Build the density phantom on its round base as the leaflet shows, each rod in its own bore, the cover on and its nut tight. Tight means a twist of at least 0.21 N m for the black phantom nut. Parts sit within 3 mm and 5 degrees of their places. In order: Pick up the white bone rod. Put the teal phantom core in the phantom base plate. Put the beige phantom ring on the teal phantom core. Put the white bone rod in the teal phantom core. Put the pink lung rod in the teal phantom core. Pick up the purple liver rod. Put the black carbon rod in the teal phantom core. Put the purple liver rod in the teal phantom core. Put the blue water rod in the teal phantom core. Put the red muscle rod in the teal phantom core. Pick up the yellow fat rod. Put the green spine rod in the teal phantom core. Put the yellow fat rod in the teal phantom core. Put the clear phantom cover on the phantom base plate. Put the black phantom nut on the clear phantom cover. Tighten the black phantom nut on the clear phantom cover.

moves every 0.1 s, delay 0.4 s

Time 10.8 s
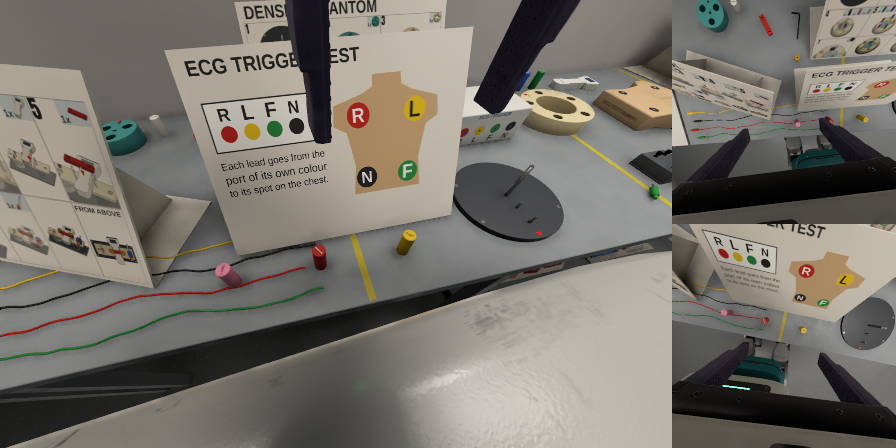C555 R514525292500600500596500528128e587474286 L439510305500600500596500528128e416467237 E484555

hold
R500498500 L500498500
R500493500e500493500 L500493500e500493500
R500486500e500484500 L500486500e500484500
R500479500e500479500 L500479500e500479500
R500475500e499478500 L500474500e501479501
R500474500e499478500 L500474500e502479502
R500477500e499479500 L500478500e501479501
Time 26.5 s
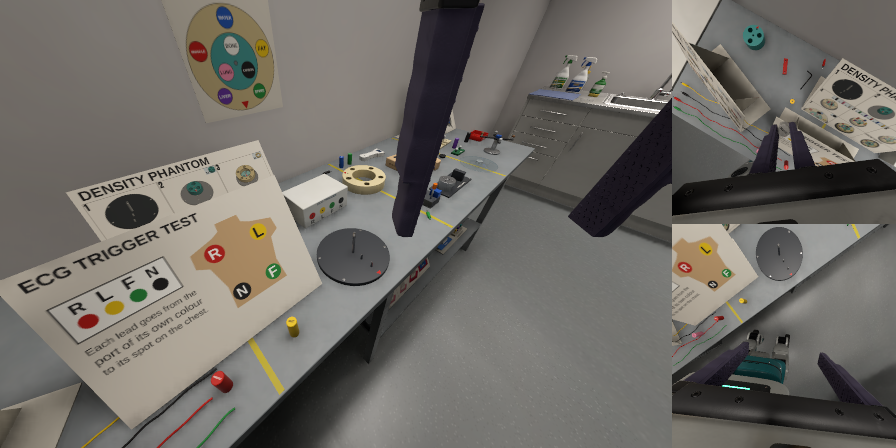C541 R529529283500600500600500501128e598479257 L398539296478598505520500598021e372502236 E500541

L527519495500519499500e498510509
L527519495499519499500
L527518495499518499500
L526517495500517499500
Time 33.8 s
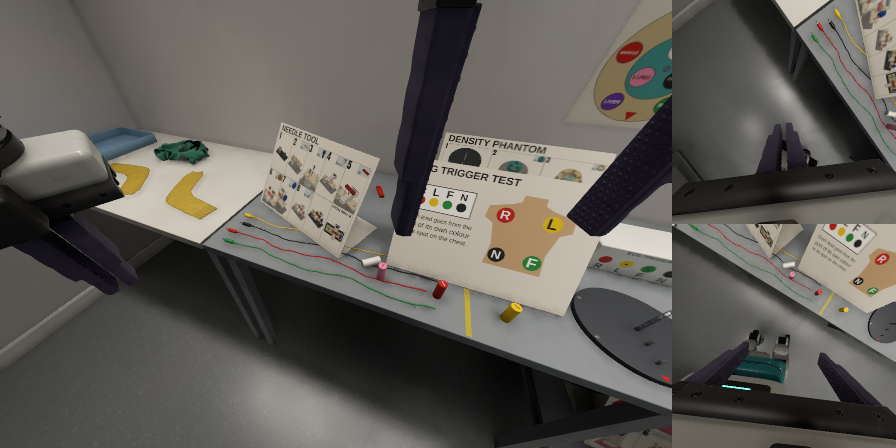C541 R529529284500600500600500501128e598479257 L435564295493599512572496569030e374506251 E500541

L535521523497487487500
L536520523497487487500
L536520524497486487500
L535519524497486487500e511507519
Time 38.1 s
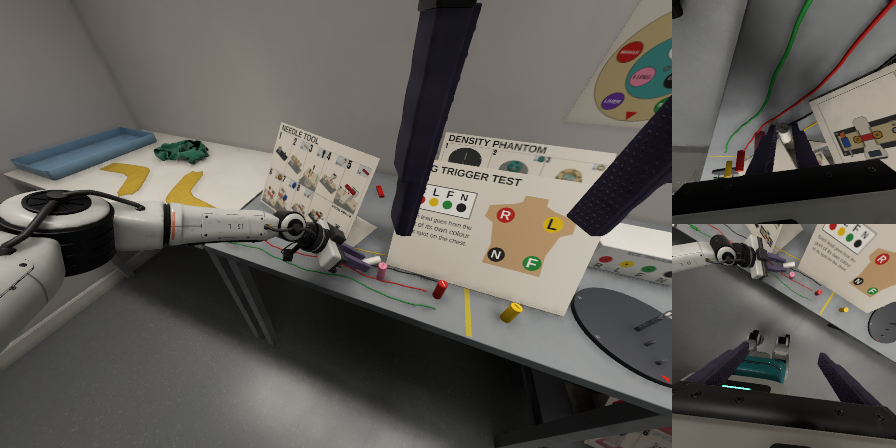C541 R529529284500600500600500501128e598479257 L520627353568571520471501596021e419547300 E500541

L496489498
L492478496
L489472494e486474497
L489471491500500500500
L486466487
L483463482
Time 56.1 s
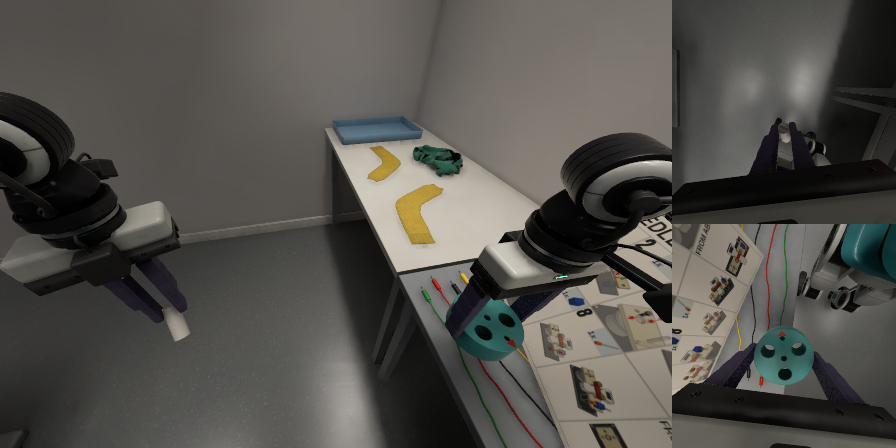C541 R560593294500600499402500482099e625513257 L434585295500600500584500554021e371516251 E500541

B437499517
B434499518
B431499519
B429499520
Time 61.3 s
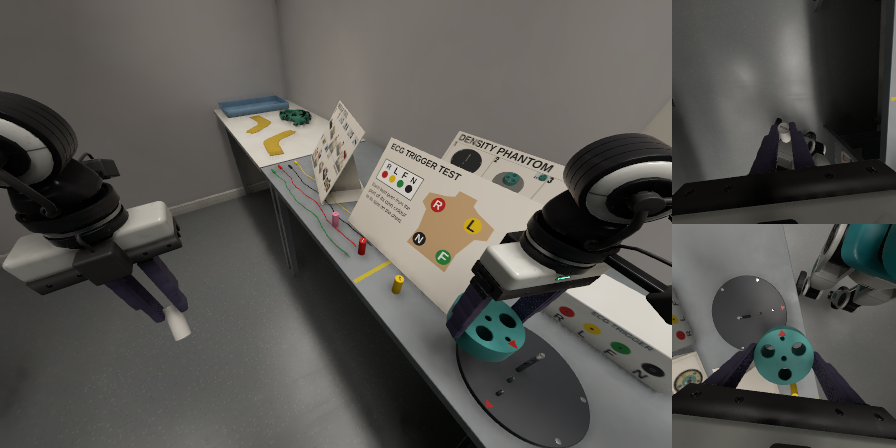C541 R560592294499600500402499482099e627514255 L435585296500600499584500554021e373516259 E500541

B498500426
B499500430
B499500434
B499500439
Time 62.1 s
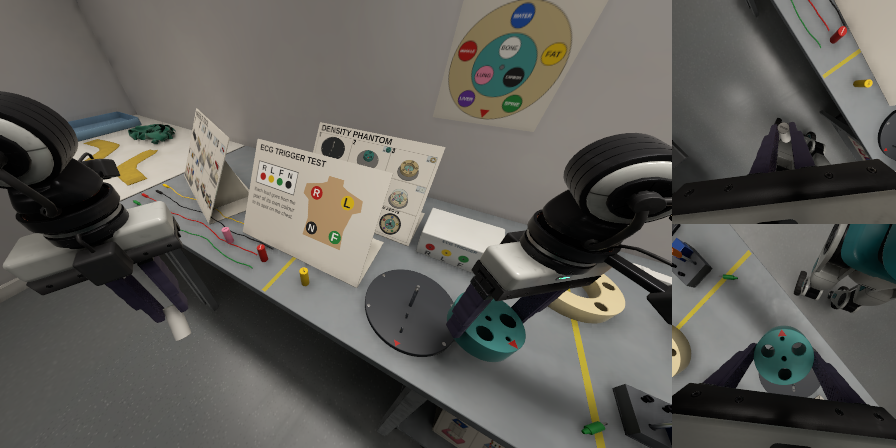C541 R560592294499600500402499482099e627514256 L435585296500600499584500554021e373516258 E500541

R499499500 B499500470
L499500499 B499500478
B500500485
R499499501 B500500492
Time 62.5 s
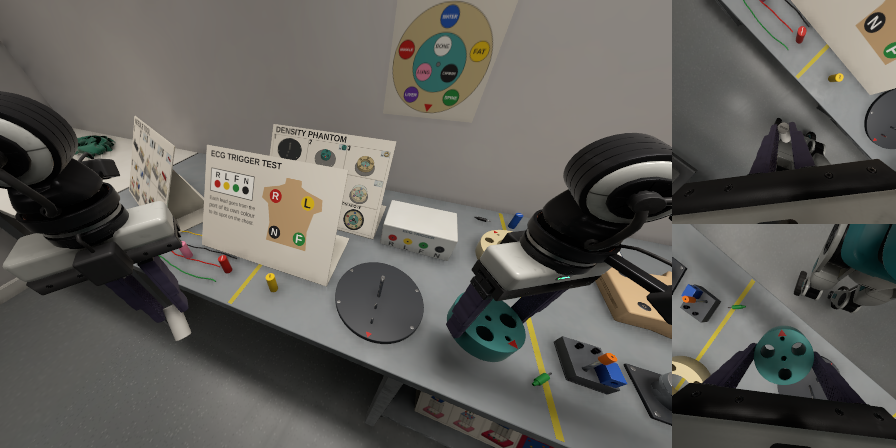C541 R560592294499600500402499482099e626514257 L435585296500600500584500554021e372516257 E500541

hold
hold
hold
hold
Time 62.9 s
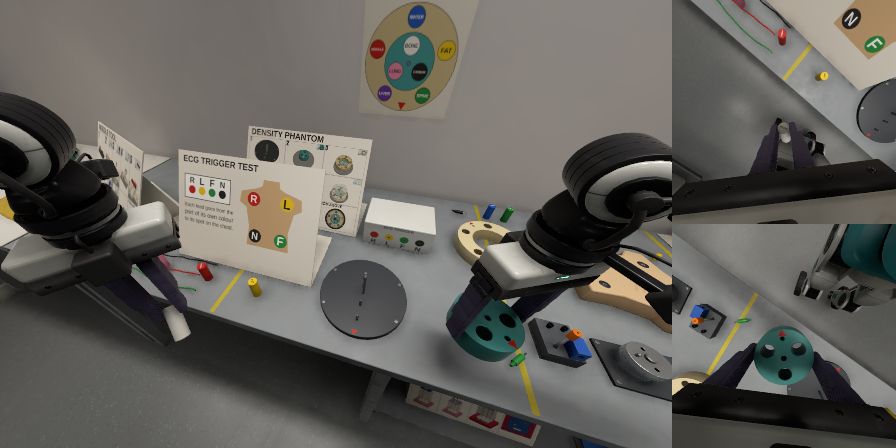C541 R560592294500600500402499482099e625514259 L435585296500600500584500554021e371516255 E500541

R498499501500501500500
R489500509500505500500
R478501518500509500500
R467502526500513500500
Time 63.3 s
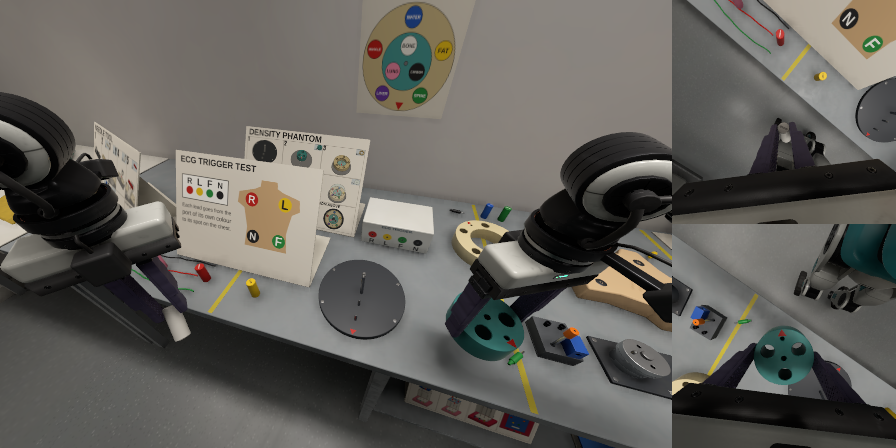C541 R560592294500600499402500482099e625513260 L435585296500600500584500554021e371516255 E500541

R460502532500517500500
R457502534501518500500
R457502535501518501500e456490533
R457502535501519501500
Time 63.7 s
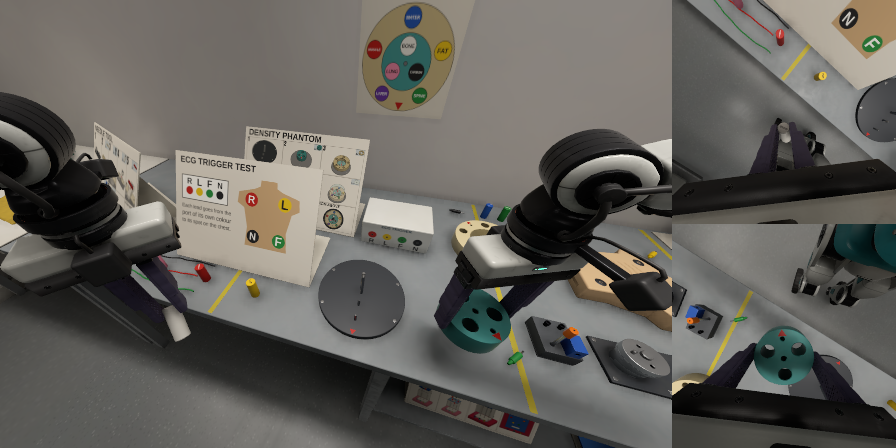C541 R553593299500600499400500492099e617509270 L435585296500600500584500554021e371516255 E500541

R458502535501519501500
R459502533501517500500
R463503531501515500500
R473506522501511501500
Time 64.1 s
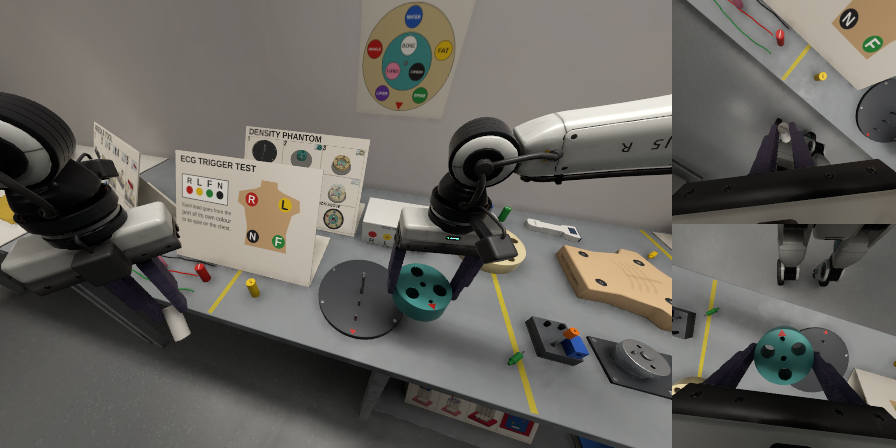C541 R535594314500600499402500519099e597505285 L435585296500600500584500554021e372516255 E500541

R486508512501507501500
R496505505
R499501502501501500500
hold
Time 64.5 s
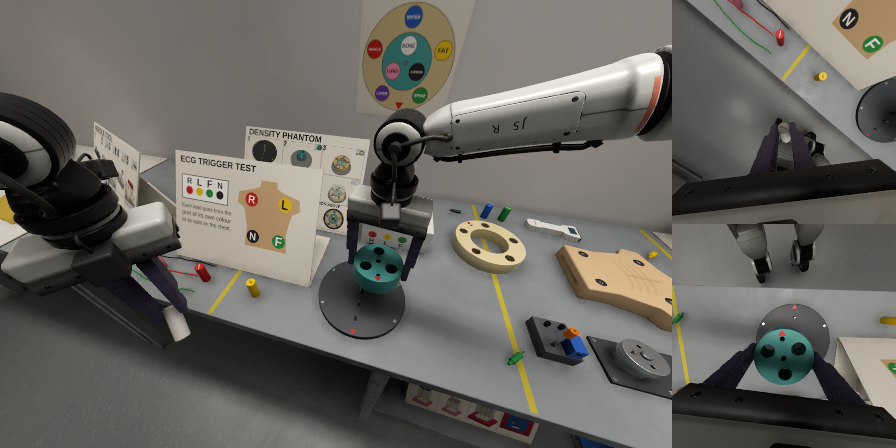C541 R518596327500600499409500542099e580507294 L435585295500600500584500554021e372516255 E500541

hold
hold
hold
hold
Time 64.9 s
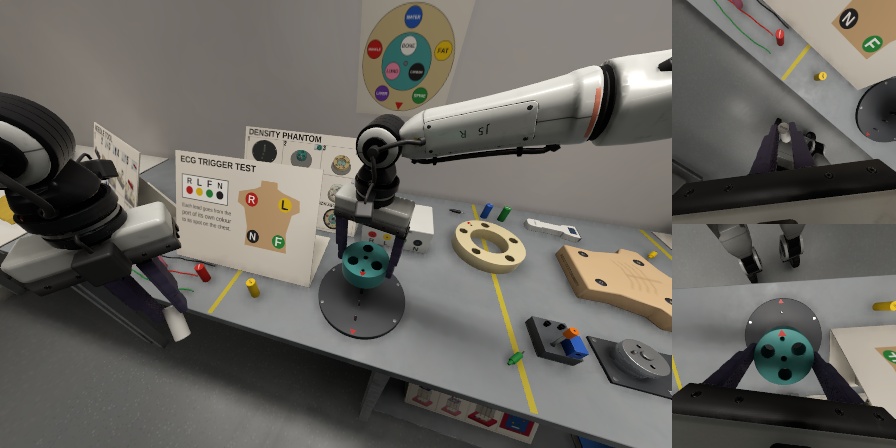C541 R515599330499600500411499546099e578508295 L435585296500600500584500554021e371516255 E500541

R501502499500501500500
R501506498
R501508498
R500509499
R500513500
R500517500
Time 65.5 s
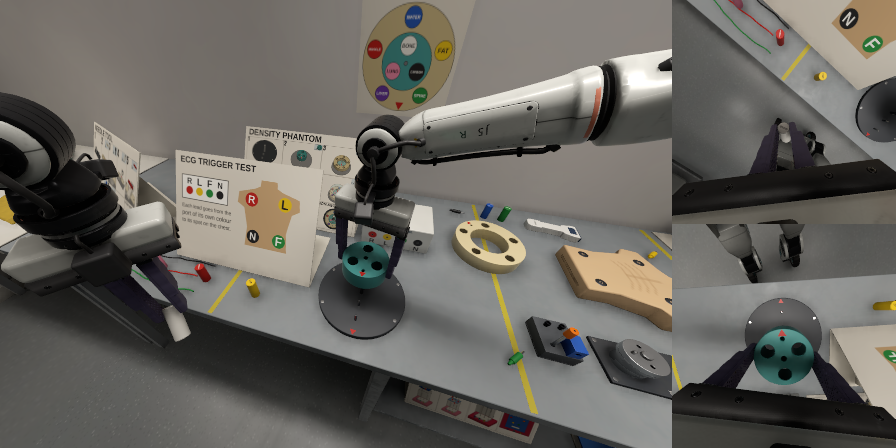C541 R515599329499600500412499547099e578509295 L435585296500600500584500554021e371516255 E500541

R500520500
R500521500
R500520500
R500519500
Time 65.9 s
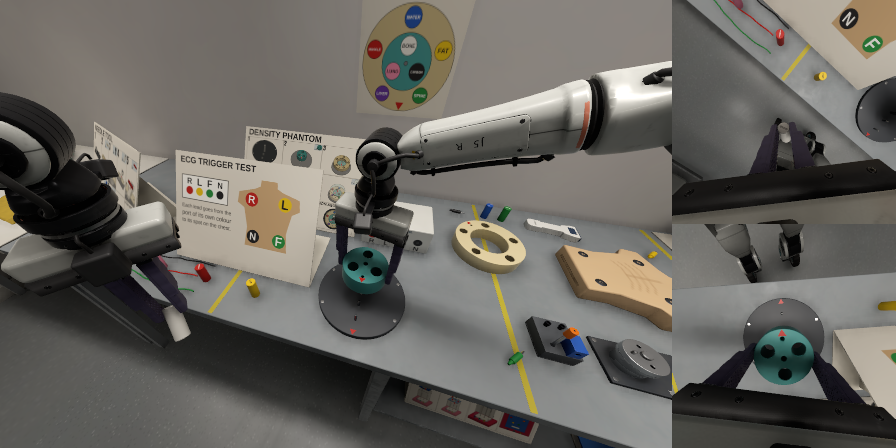C541 R515605329499600500412499547099e578511296 L435585296500600500584500554021e371516255 E500541

R500516500
R500513500
R500511500
R501510500e497502501
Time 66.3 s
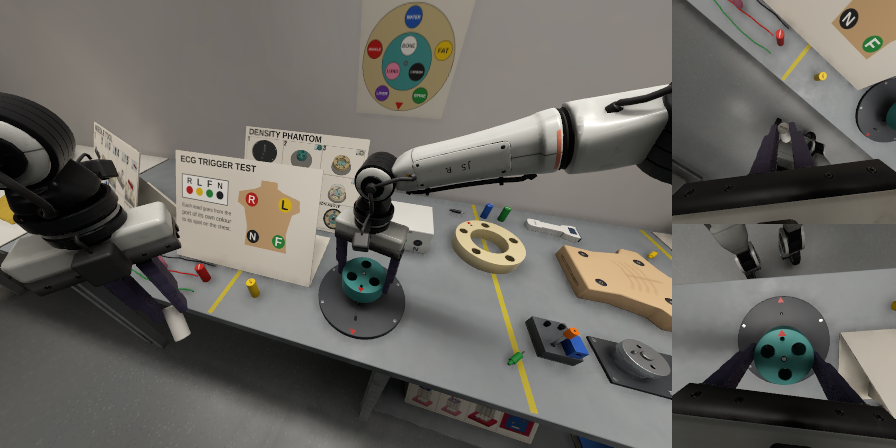C541 R515614329499600500412500547099e577516298 L435585296500600500584500554021e371516255 E500541

hold
R500500500
hold
hold
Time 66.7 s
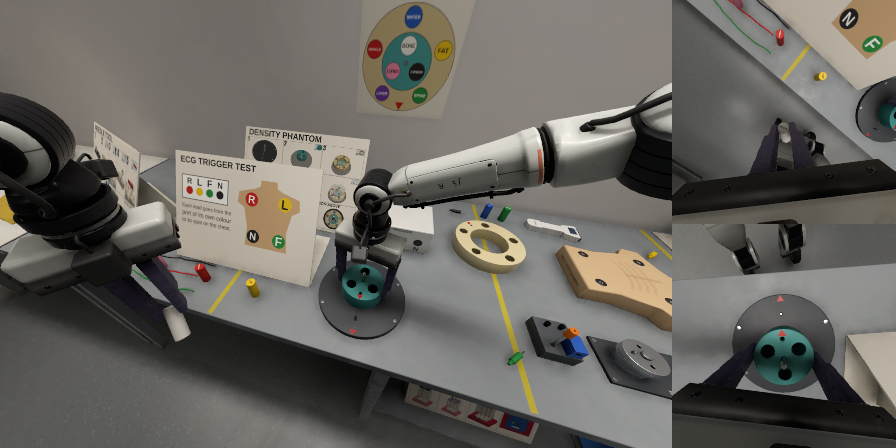C541 R515620329499600500412500547099e575519299 L435585296500600500584500554021e371516255 E500541

R500500500500500500517
hold
hold
hold
hold
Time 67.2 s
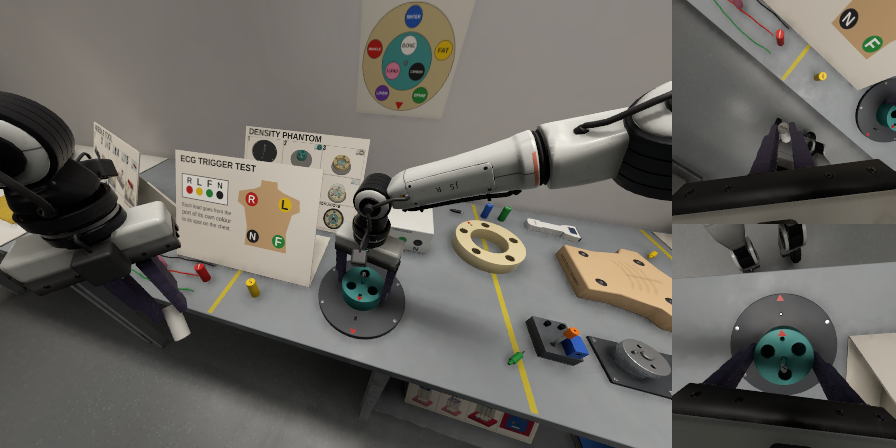C541 R515621329499600500412500547099e575518299 L435585296500600500584500554021e371516255 E500541

hold
hold
hold
R500487500
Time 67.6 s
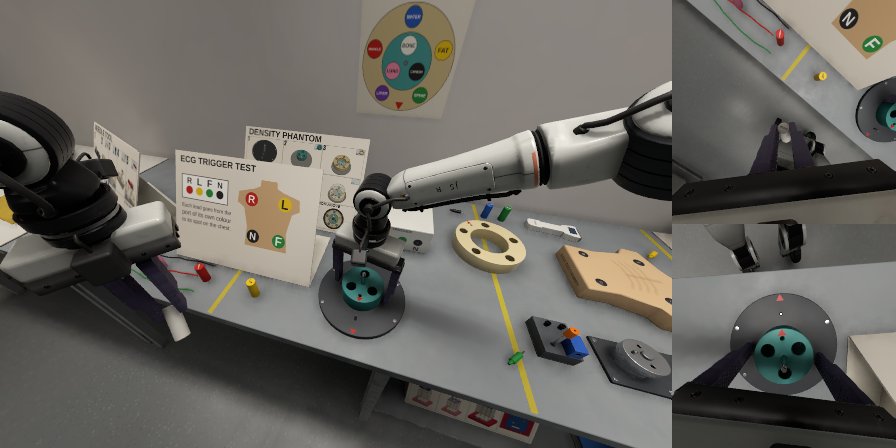C541 R515621329499600500412499547116e575518299 L435585296500600500584500554021e371516255 E500541

R501473500
R504461501
R509456503500499500460
R523465509499493500460
R537479515499487500460
R545491518500485500500
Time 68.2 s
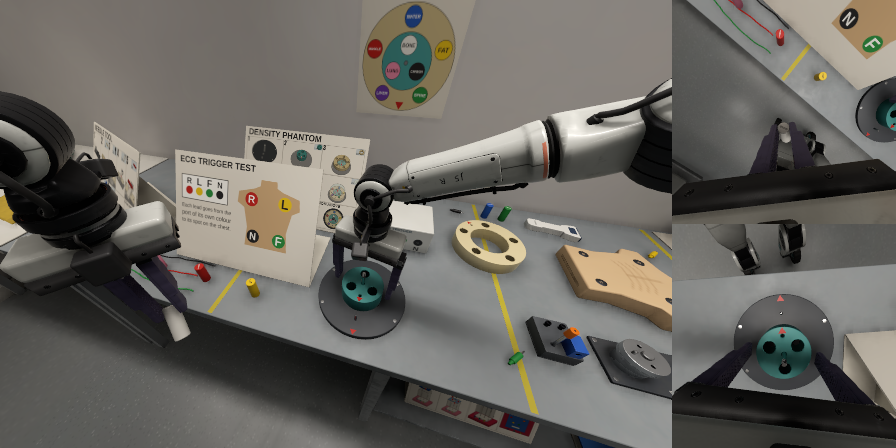C541 R516613329499600500412499547116e578513297 L435585296500600500584500554021e371516255 E500541

R548498519500485499500
R549501519500485499500
R549500520500485500460e524507490
R549500520500485500500e520506491
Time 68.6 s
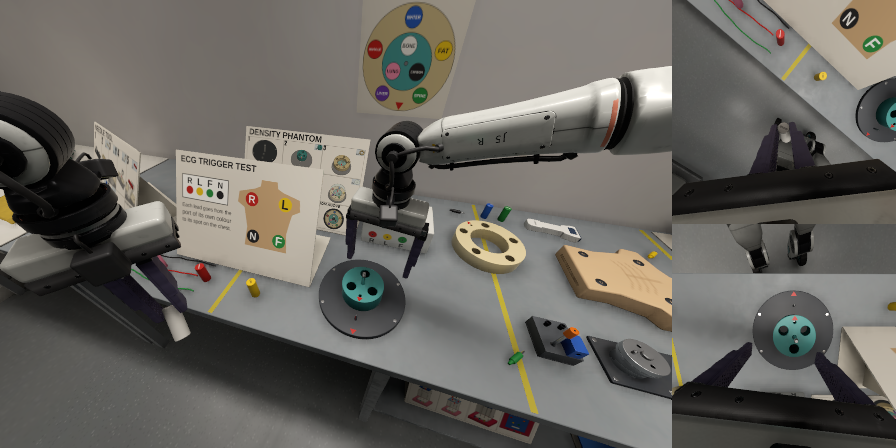C541 R527600334499600500406499535116e589511292 L435585296500600500584500554021e371516255 E500541

R549501520501485499500
R549501519501485499500
R549500519500485499500
R549500520500485499500
